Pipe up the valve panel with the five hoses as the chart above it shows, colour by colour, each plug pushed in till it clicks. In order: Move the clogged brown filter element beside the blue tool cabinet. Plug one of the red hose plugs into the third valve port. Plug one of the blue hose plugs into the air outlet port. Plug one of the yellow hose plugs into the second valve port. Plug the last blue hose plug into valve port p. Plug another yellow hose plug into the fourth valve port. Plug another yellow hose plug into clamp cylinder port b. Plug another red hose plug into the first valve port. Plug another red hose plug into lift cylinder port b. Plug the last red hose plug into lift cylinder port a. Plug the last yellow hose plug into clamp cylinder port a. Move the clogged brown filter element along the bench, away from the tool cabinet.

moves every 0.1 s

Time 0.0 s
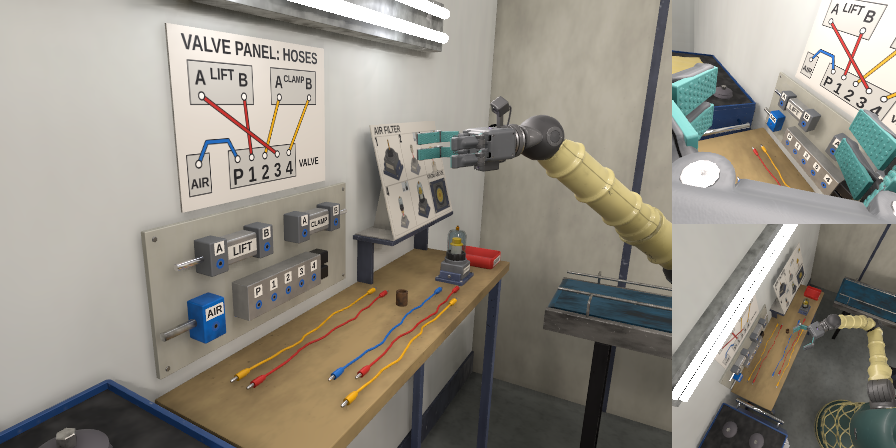C514 R542519463405506469469499595112e694586493

R500500499
B500500495
B500500482
R501499500 B500500466
B500500451
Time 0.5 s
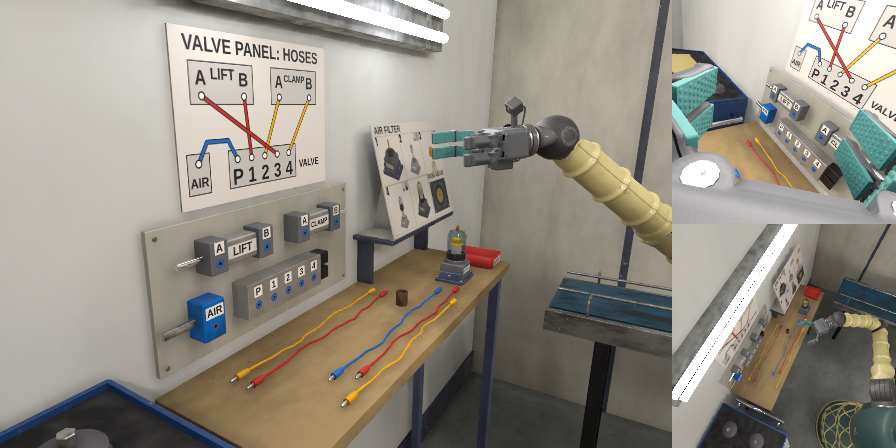C514 R552519471403506476476499597112e704586490

R502499500 B500500441
B500500435
R501499499 B500500436
B500500441
B500500451
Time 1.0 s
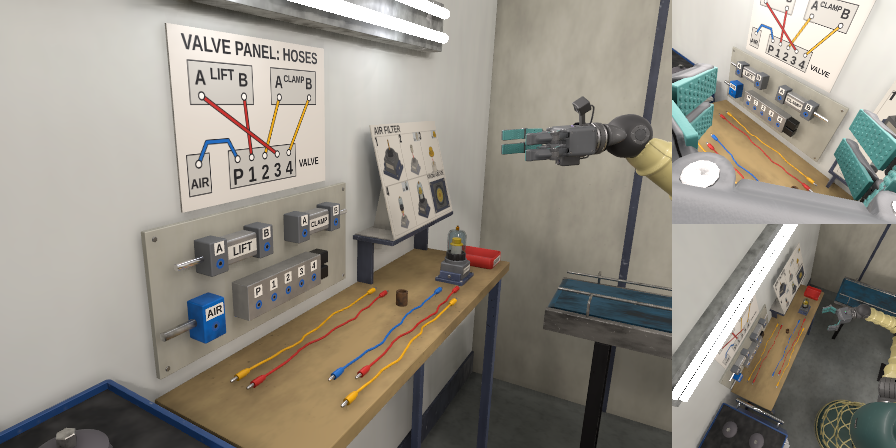C514 R590519490400506499499499600112e741586474

B500500465
R498500499 B500500482
R497500499
R496500499
hold
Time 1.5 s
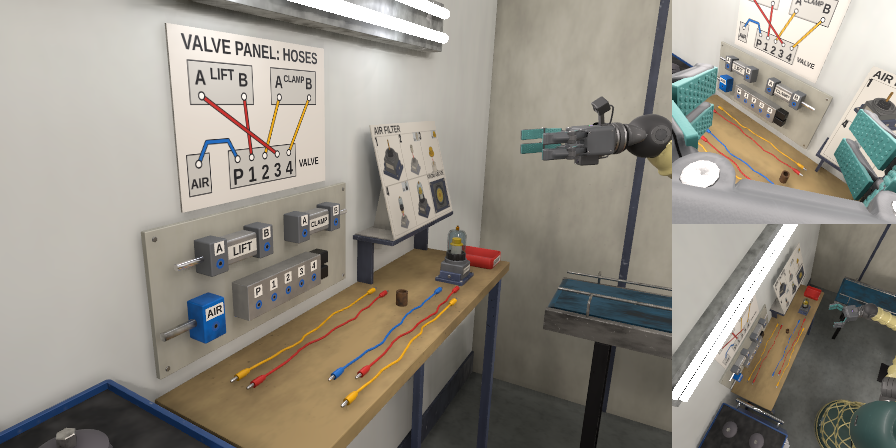C514 R597519493400506504504499600112e751586468

hold
hold
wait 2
R499500499
R497500499
R494501499499500499500
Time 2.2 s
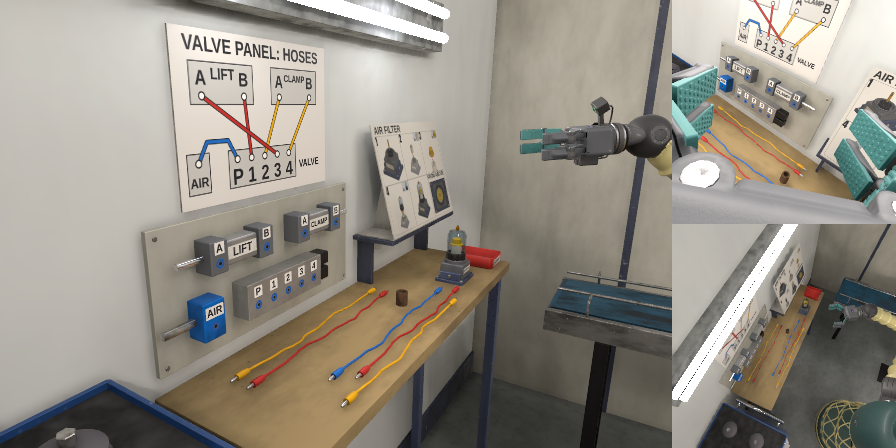C514 R597519492400506504503499600112e751585468

R491502498498500498500
R489503498498500498500e495494507
R486504498498500498500e493493509
R484504497498499497500e492490511
R482506497497500497500e492488511
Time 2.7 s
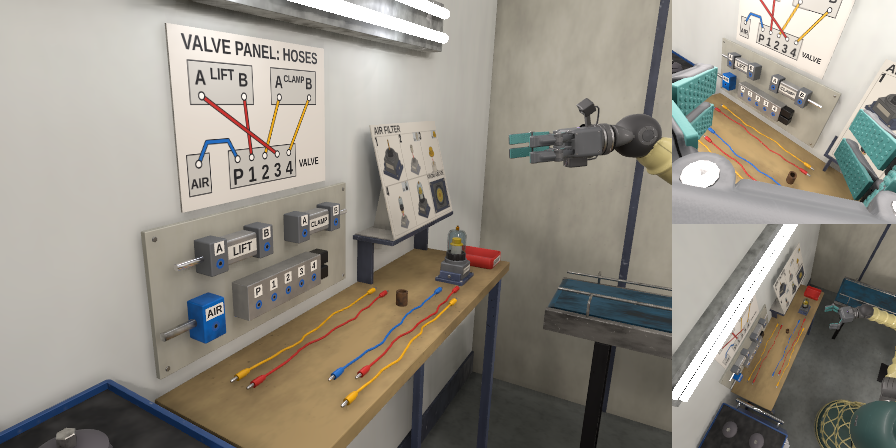C514 R590521492401511502503503600112e748581473

R481506496497500497500e490486512
R478507495497500496500e490483514
R476508495496500495500e489481515
R474510494496500495500e488479515
R474511493496501495500e487478515
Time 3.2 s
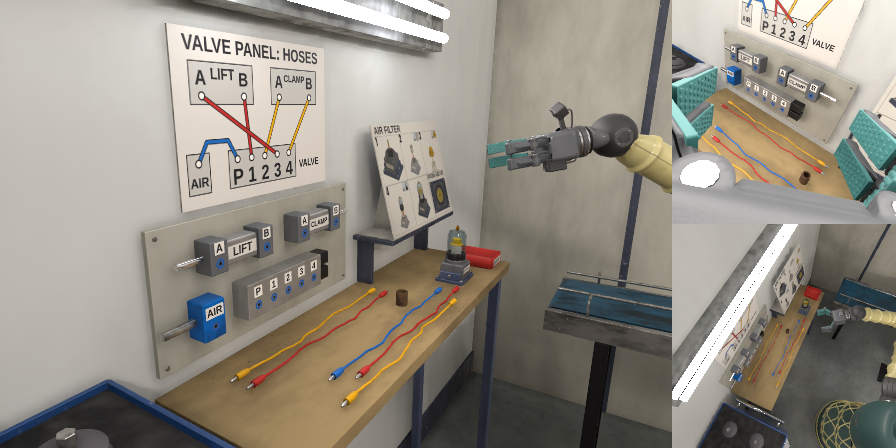C514 R578526489402519501503510599112e742571480

R473512493496501495500e484478516
R472513493497501494500
R472514493497501494500
R473515492496502494500
R473517492496503494500
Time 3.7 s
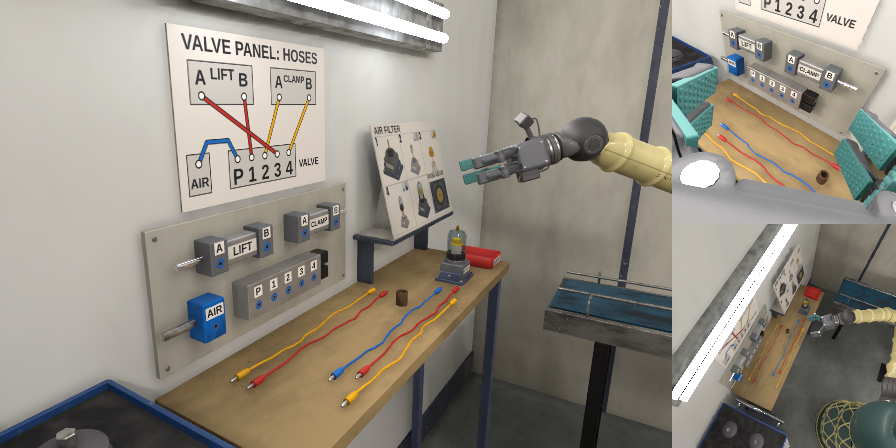C514 R563534486404529502507516598112e733556489

R473518492497503494500
R474519493498503493500
R476519493498503493500
R478520493498503494500
R479520494498504494500e478462507
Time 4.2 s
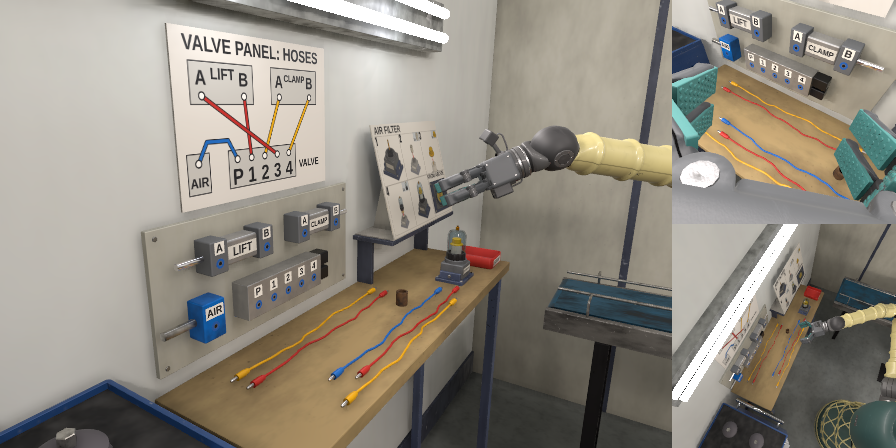C514 R549545482409541505514520597112e720539495

R481521496499504494500e478458505
R481522497499505493500e475453504
R483522497499505494500e476458502
R487521499500505494500e478464501
R490519501501505495500e477464499
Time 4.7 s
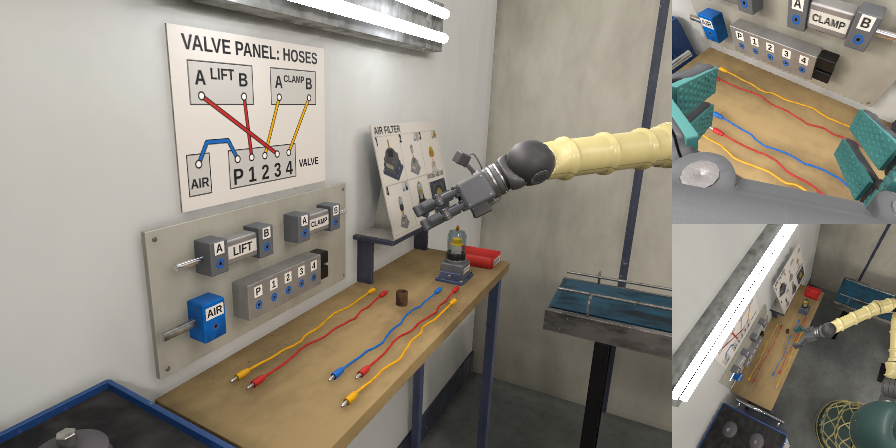C514 R540556481415551512524519595112e708518497

R491520502501505495500e477462497
R492519503501505495500e476462495
R493517504501505495500e476463494
R496516505501505496500e477464492
R498515507502505496500e478465491
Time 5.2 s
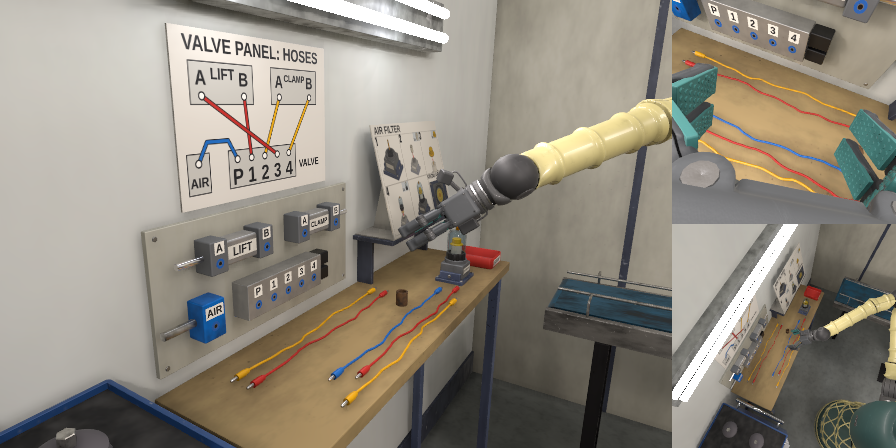C514 R537567483421557520535515593112e695498494

R499513508502505496500e479467490
R500512509502505497500e479468489
R502510510502505497500e481469487
R503508510502505497500e482470487
R504507511503505498500e481471486
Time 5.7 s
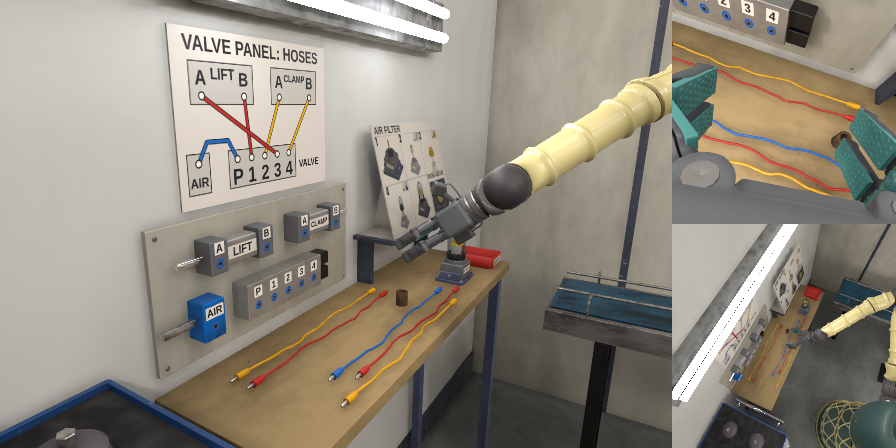C514 R538573489426561529544510589112e685481488

R504506511503504498500e483473486
R505505511502504498500e485476487
R505503511502504498500e485478487
R505502510502503498500e486479487
R506502510502503498500e488482487
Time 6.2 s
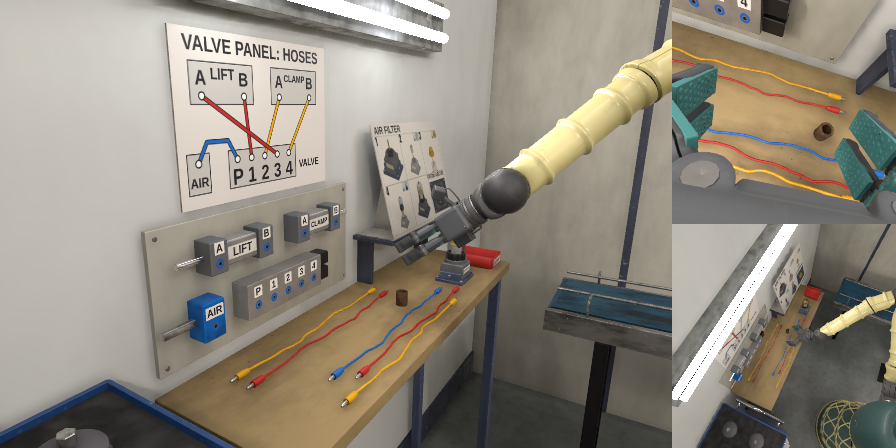C514 R541576496431562537550505587112e677469481

R505501508502503499500e489484488
R504500507502503499500e489485489
R504499507502502499500e491487490
R504499506501502499500e493489492
R503500505e494491493
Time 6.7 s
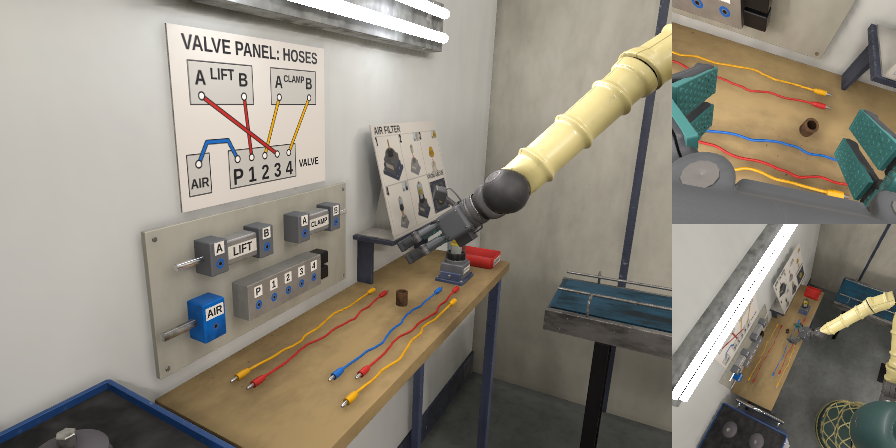C514 R543576500433562542554501584112e673462476

R502500504501501500500e494493494
R501499502e496496496
Re498498498
R501499500
hold
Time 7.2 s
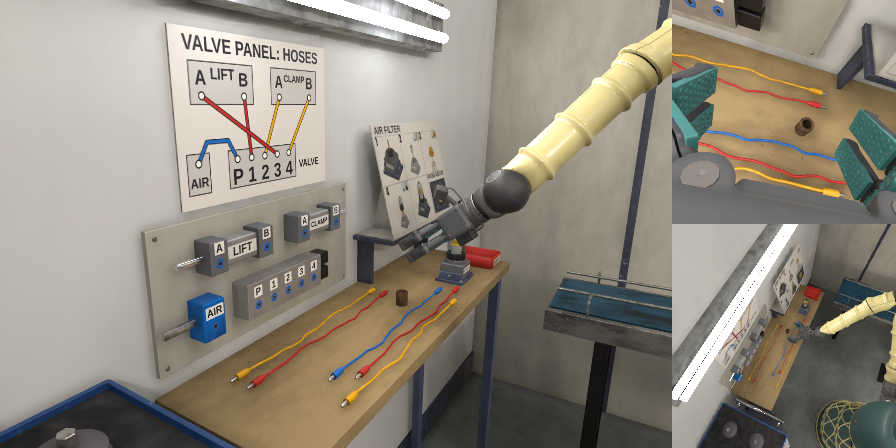C514 R544576501434561543554500584112e671460474

hold
R499501500500500499460
R498502505500498499460
R497505513500496499460
R496511525499492498460
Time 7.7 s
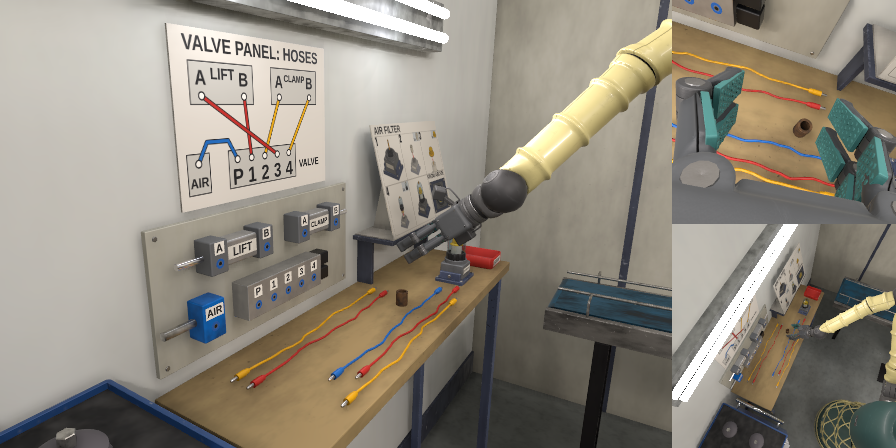C514 R543577504433562541552500585070e671461475

R493517533498488497479
R491525534499487497500
R491531532499486498500
R493536525499486498500
R495536517500487499500
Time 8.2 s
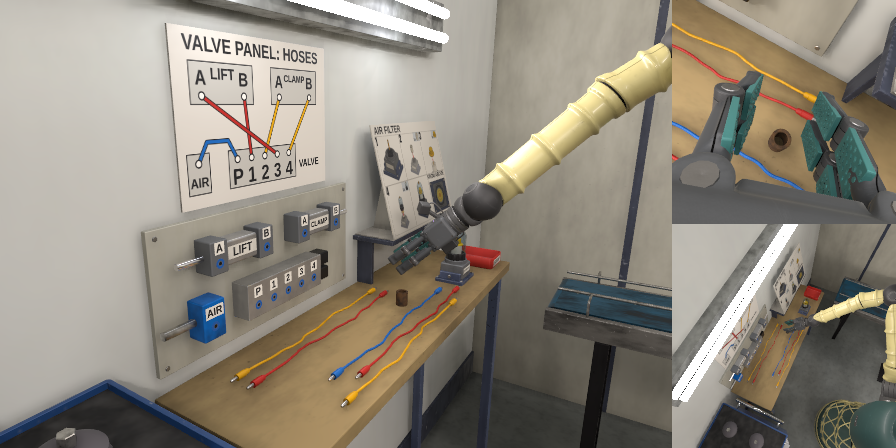C514 R539592521429567522529500596050e668475486

R496528508501491500500
R498518503500495500500
R499507499
hold
R499499498
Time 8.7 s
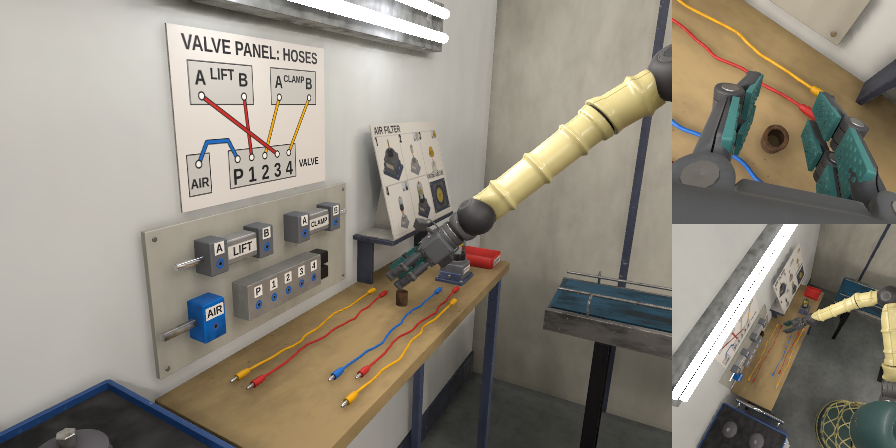C514 R538601523428567515520500598050e668484491

hold
hold
hold
hold
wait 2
R503505500
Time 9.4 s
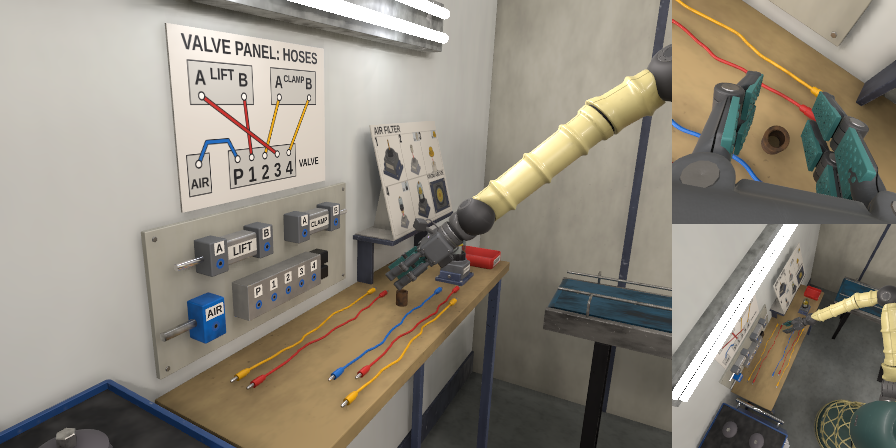C514 R538601523428567515521500598050e668484491

R505511500
R505515501
R504517501
R502515500
R501512500
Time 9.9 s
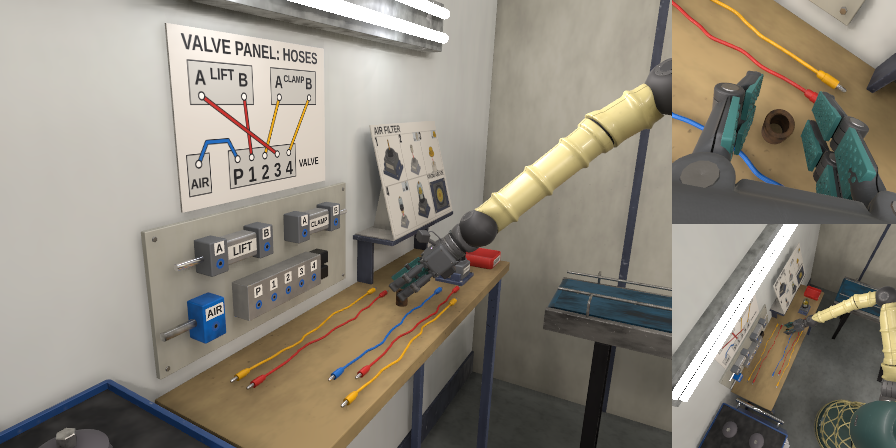C514 R540609524428567515520500598050e670491495

R501508500
R501507500
hold
hold
R500499499501500500474
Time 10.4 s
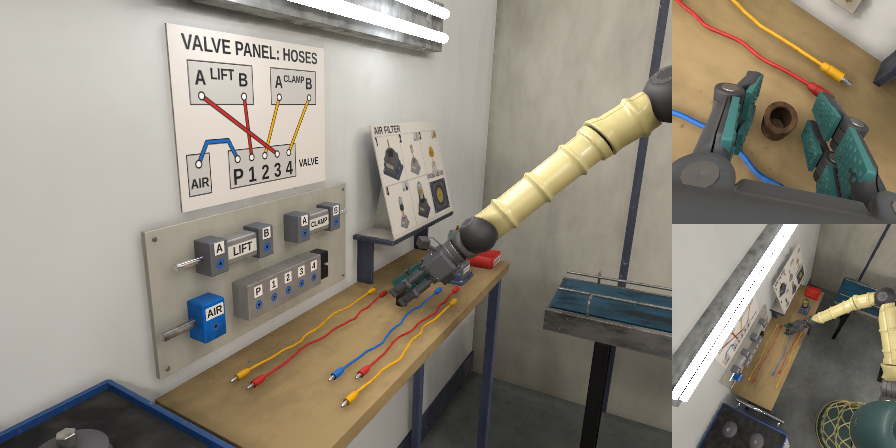C514 R540612524428567515520500598050e671494496

hold
R499500498
hold
hold
hold
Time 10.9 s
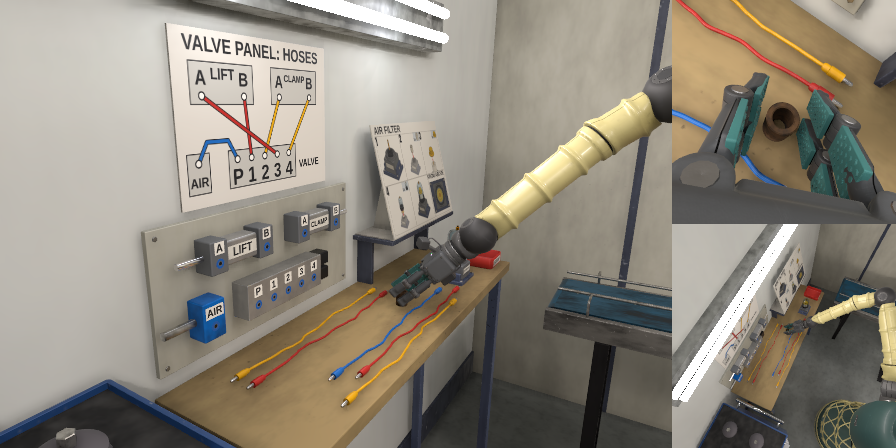C514 R540612524428567516520499598029e671495496

R500499500
R500499500
R500499499500499500494
R500499499
hold
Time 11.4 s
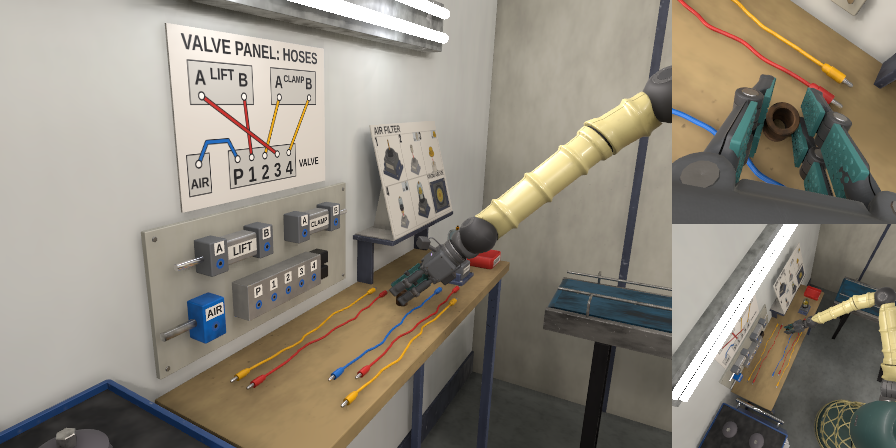C514 R540612524428567515520499598028e671495496

hold
R496494494499501500500
R491488487
R484486476500501500500
R477487464
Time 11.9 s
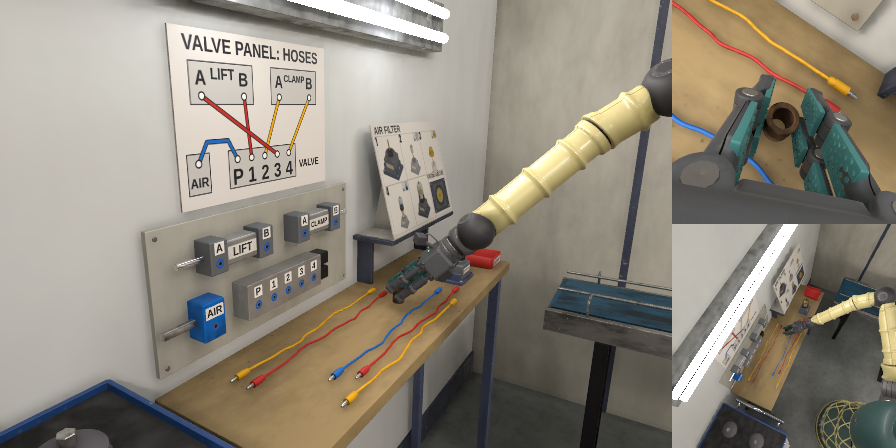C514 R536608518428567515521500598028e668491495

R473489457
R472491455e470487492
R471492455e467488491
R470494455e466489491
R470496454
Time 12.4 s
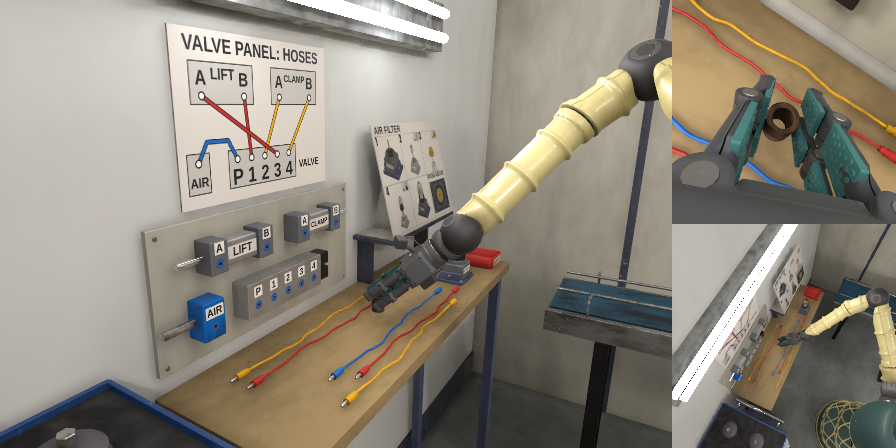C514 R521604494428567516521500598028e651483490

R469496454
R470497454
R471498455
R471498455500499501500e462496487
R471499455e460496484
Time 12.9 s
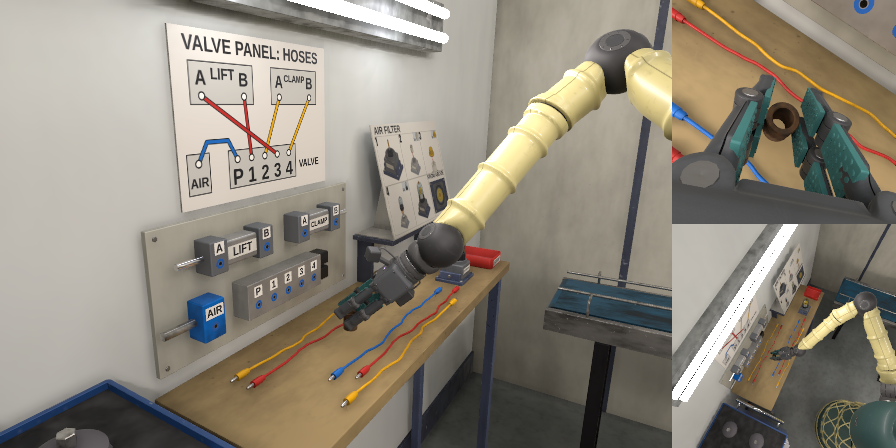C514 R504602469427567516521500598028e630480483

R471500455e460497482
R470500454e460498481
R470500454
R471501455
R471502455
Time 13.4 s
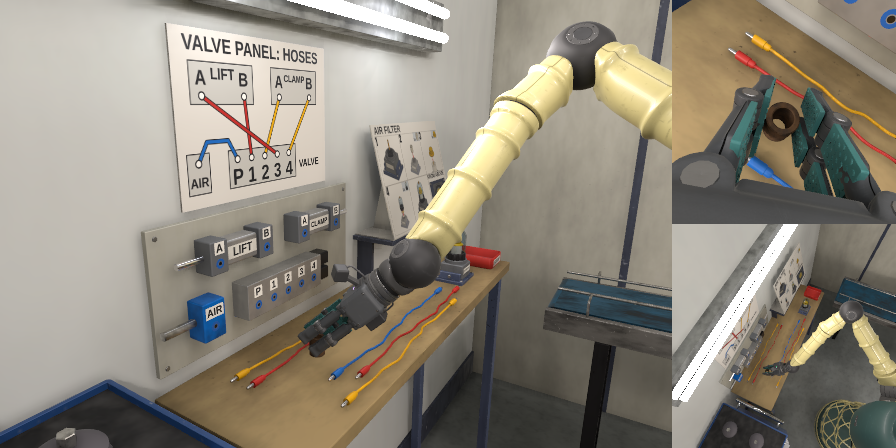C514 R488603444427567515521500598028e607479471

R471502455e460499472
R471503455e460500469
R470504455e462503470
R471507456e462506469
R473507458
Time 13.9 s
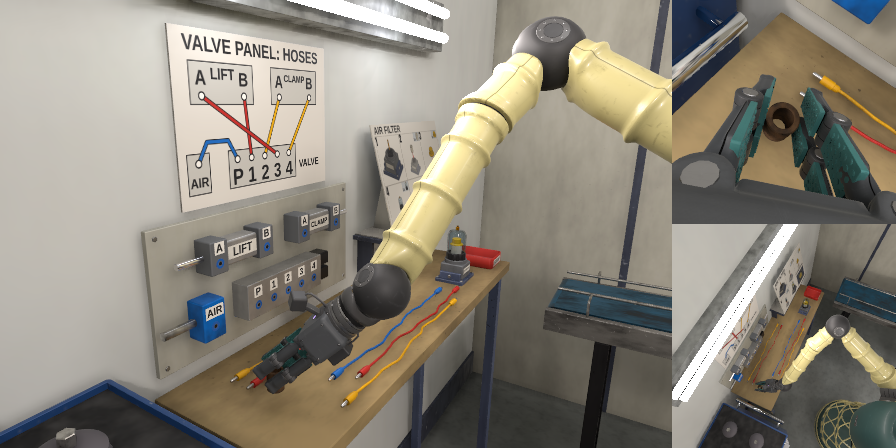C514 R472606420427567515521500598028e585480454

R478508465
R483508472
R488508482
R492507488
R496506494
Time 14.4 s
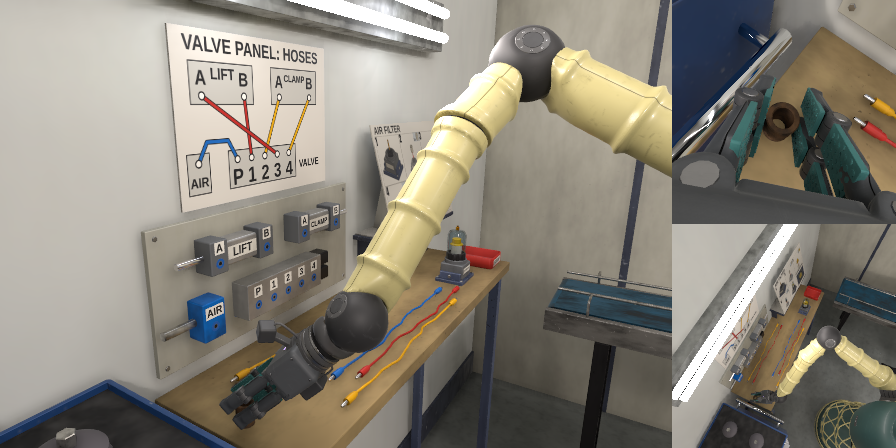C514 R463610406427567515520500598028e574485445

R498505497500500500518
hold
R500501499
hold
R501500501
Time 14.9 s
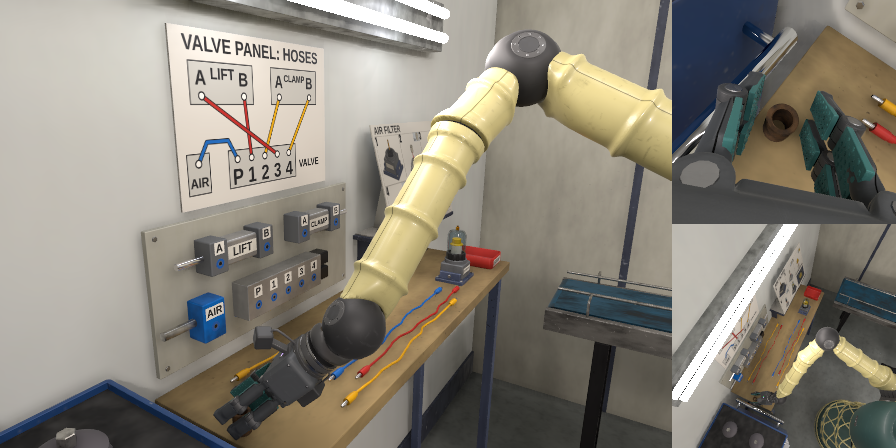C514 R463611405427567515520500598046e573486445

hold
hold
hold
R501496498500499500500e501494496
R502491497
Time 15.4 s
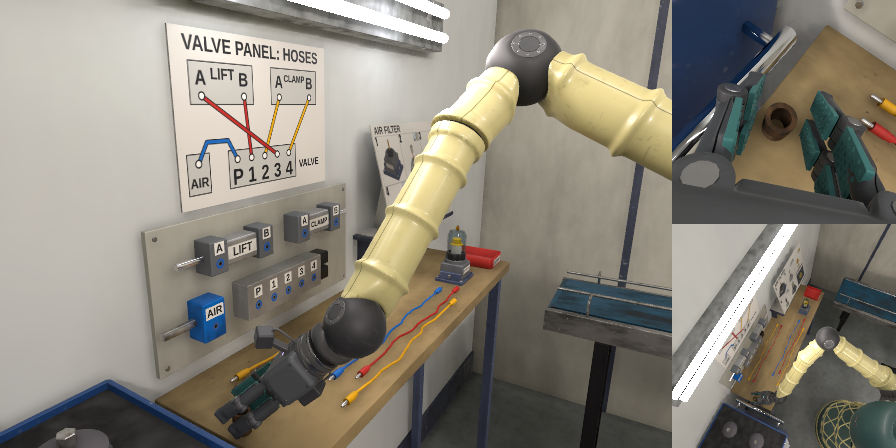C514 R463611405427567515520500598046e573485445

R502483498500499499500
R501479499
R500482499
R499488499
R499494499
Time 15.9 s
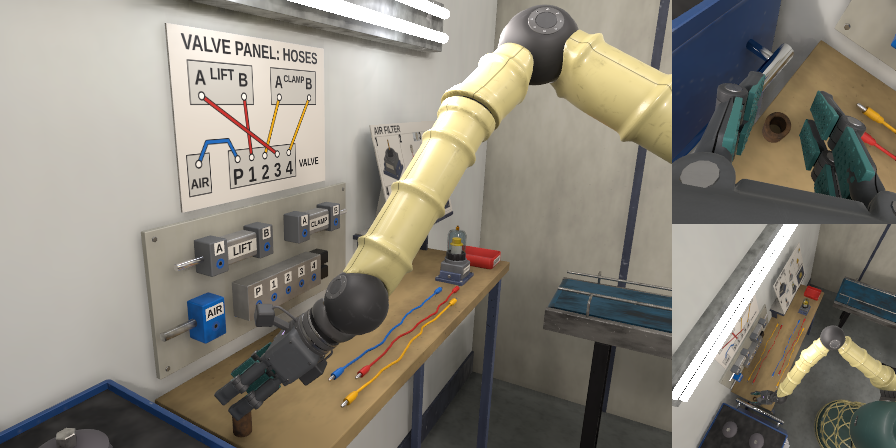C514 R463602405427567514519500598046e577478442

hold
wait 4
R500500501
hold
hold
hold
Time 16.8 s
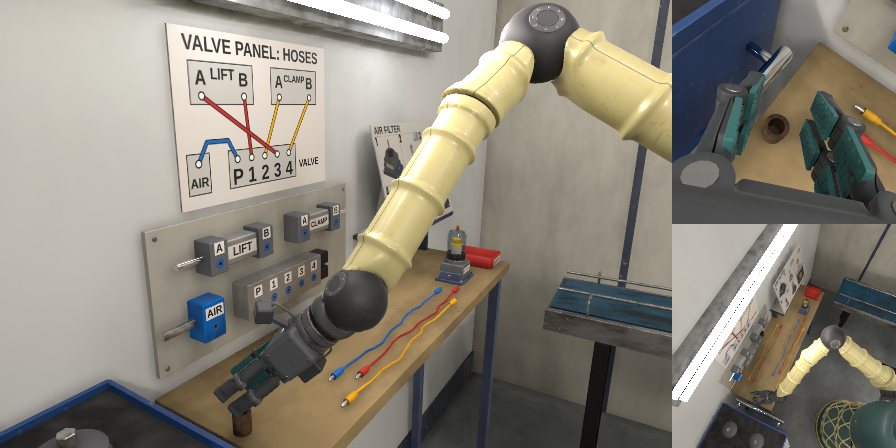C514 R463602405427567514519500598046e577477442

R500499503500497500486
R500499508500494499500
R501498514499490498500
R501496519499486498500
R501495521500483499500
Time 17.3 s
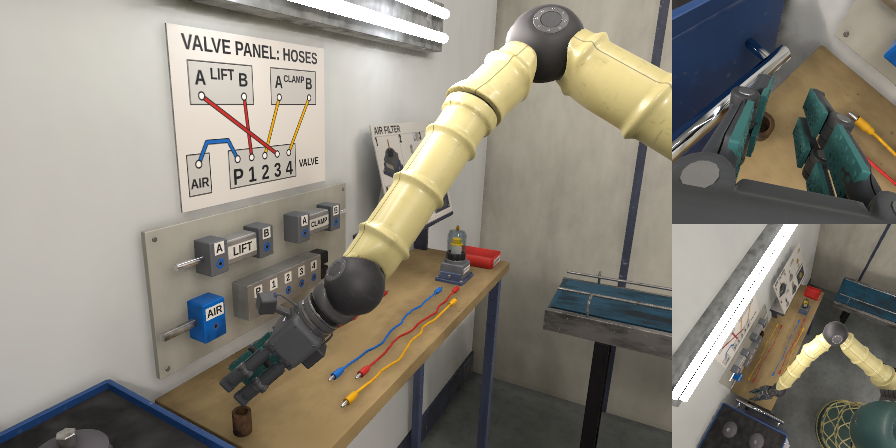C514 R463601410428569503505500600032e582477448

R502494522500482499500
R503494522500482500500
R502492522500482501500
R504493523499482502500
R504494524498483504500
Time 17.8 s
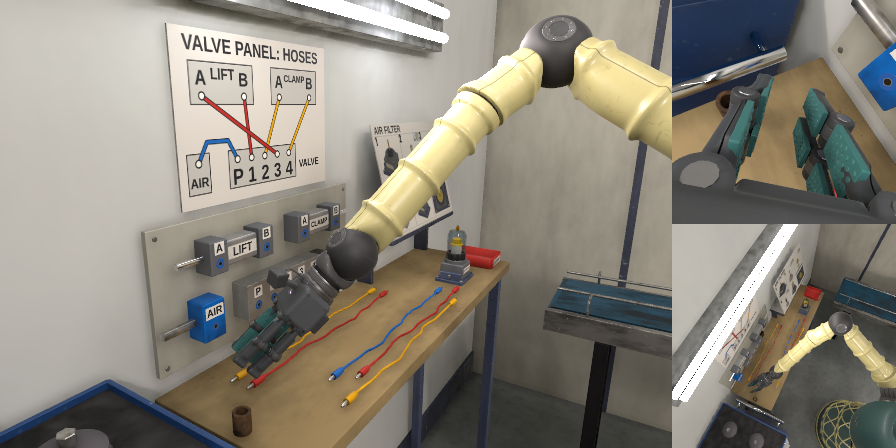C514 R464598421430569482474500597032e593479461

R504495523498483506500
R503496523497483507500
R503497522496484507500
R504500522496485507500
R503504521495485508500e519550534
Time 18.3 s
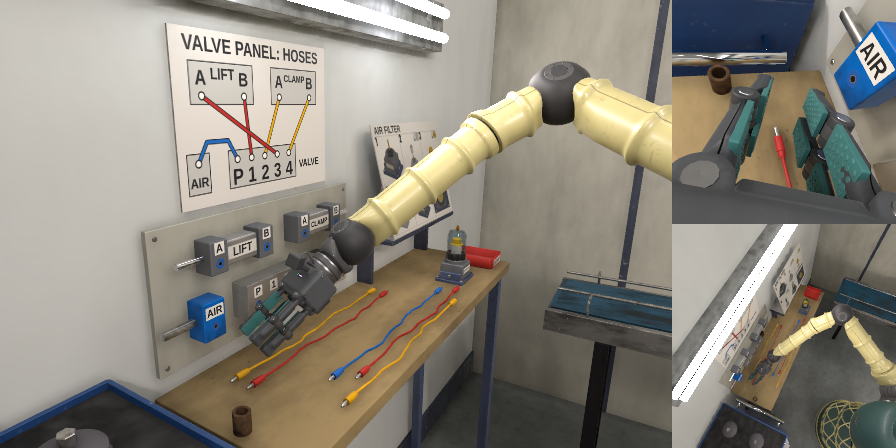C514 R467596434434559454443500582032e605497481

R502509519493485509500e516556531
R501514516493486508500e509554523
R500516509493487507500e502548515
R500514503495490505500e499537509
R499510500496494504500e499526505
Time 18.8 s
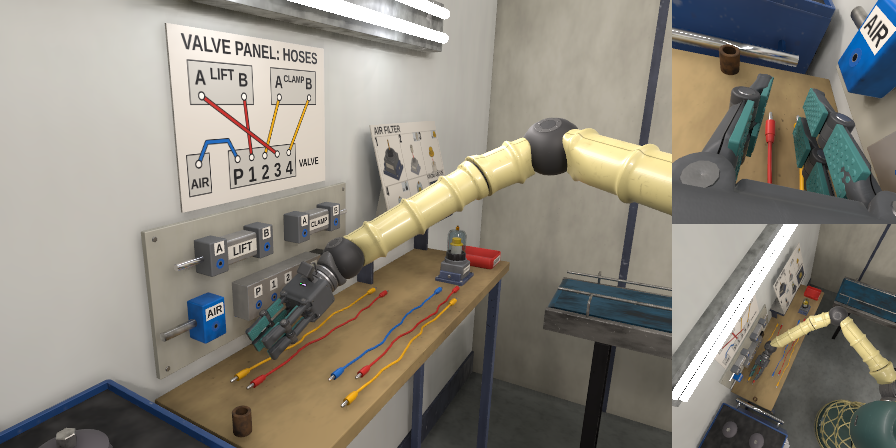C514 R468603441442544432424500565032e609522491

R499505500
hold
R500499498
hold
R499501498500500500491
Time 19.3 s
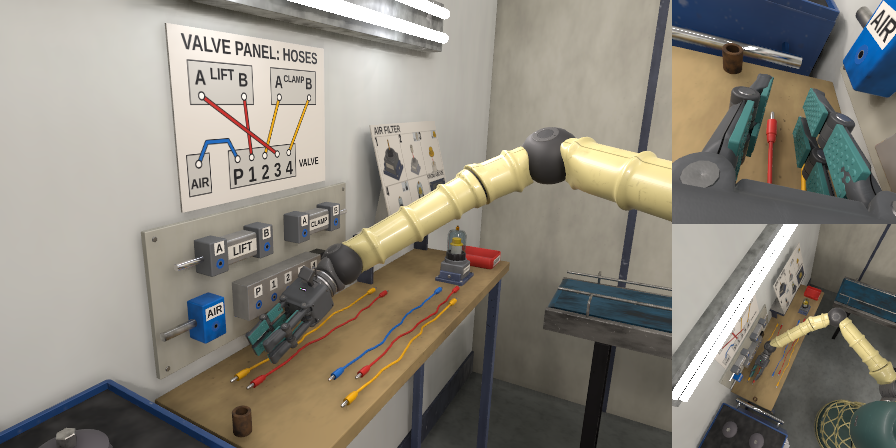C514 R468604441442542430423500564032e608525492

R498507497500499500500
R497513495
R497516495501499500500
R498517495501499500500
R499515496
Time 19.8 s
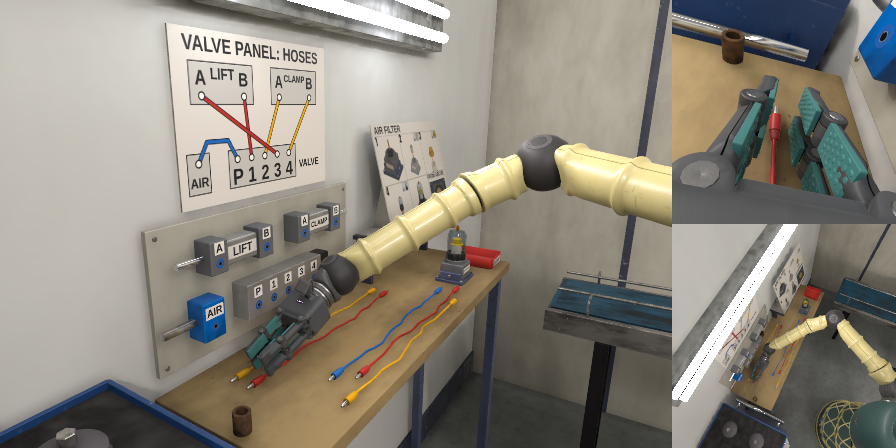C514 R466611439443542429422500562023e605529491

R499510499
R500505500
hold
hold
R500500500500500500477
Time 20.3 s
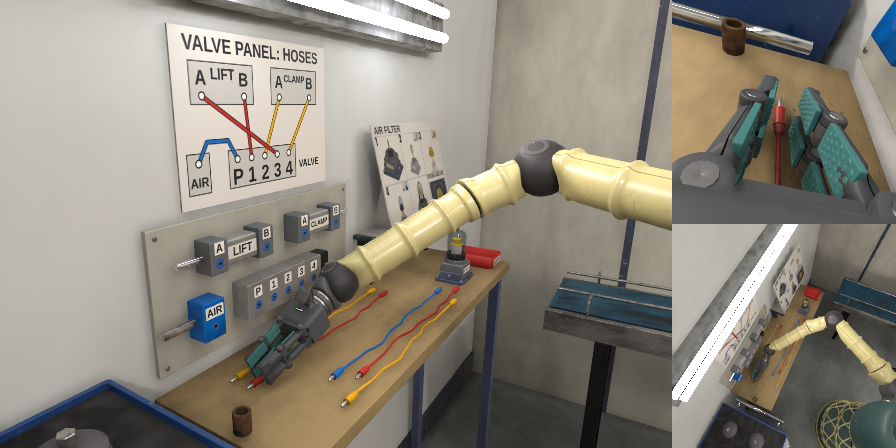C514 R466614439443542429422499562023e604531491

hold
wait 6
R500499499
hold
hold
hold
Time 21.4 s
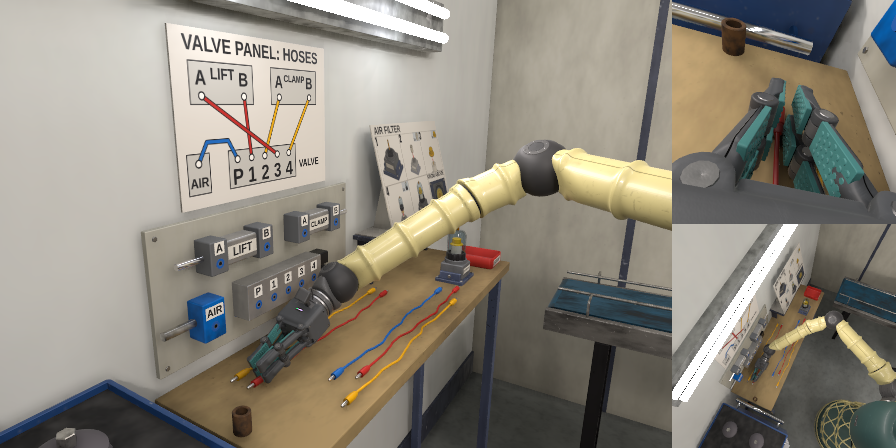C514 R466614439443542429422500562010e604531491

R503497505
R508494514
R515489526
R520485535
R525481539
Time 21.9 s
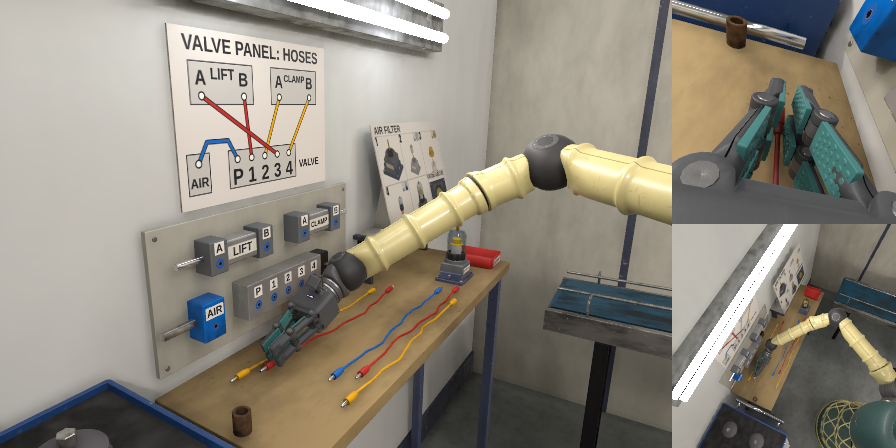C514 R472610449443542429422499563010e611528494

R528481539e530489511
R529479539e532491511
R530480537
R530480533502502498500
R528481528503506496500
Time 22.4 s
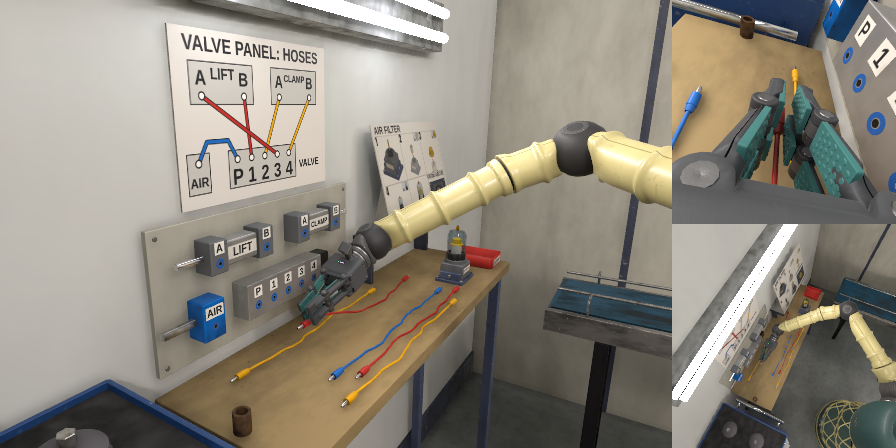C514 R486600469443543430422500563010e629521499

R522484520505511495500
R515488512506513493500
R510491507507515492500
R508492506506516492500
R509492505505516492500
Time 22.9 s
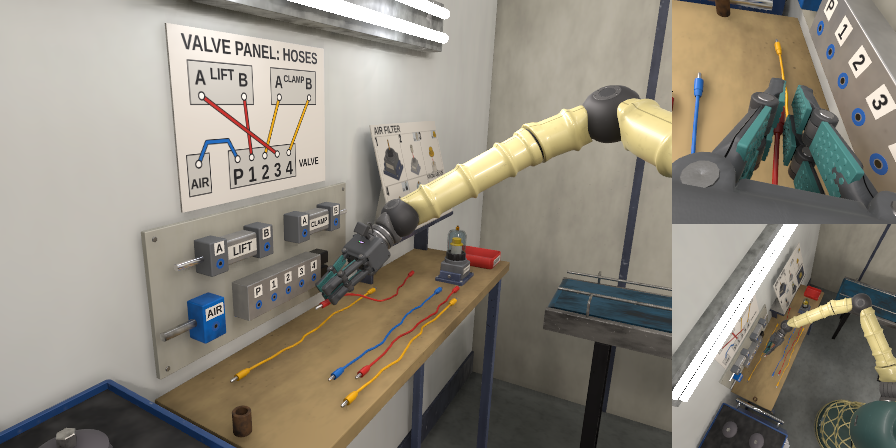C514 R496593478434555449439500579010e641503497

R509492506505516492500
R509492507504516493500
R509492507503517494500
R510492507502517495500
R510491507501517496500
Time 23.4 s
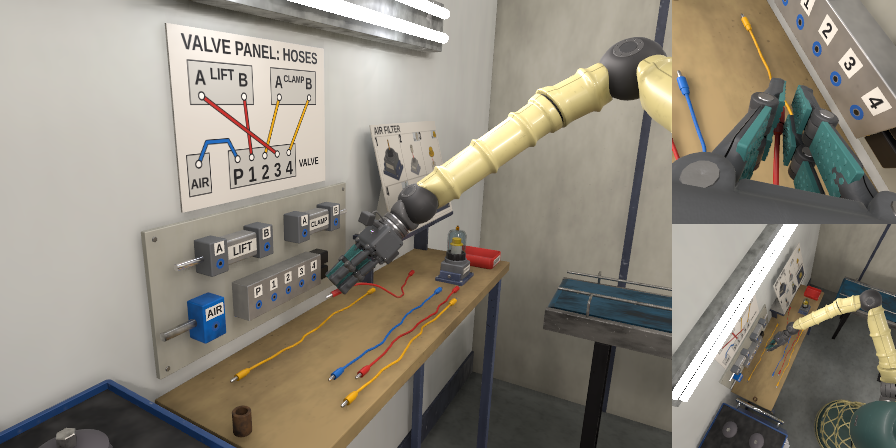C514 R502589483429567478470500595010e642481487

R511490507500518498500
R512490507500518499500
R510490506500518501500
R505490503500518503500
R496495499501518504500
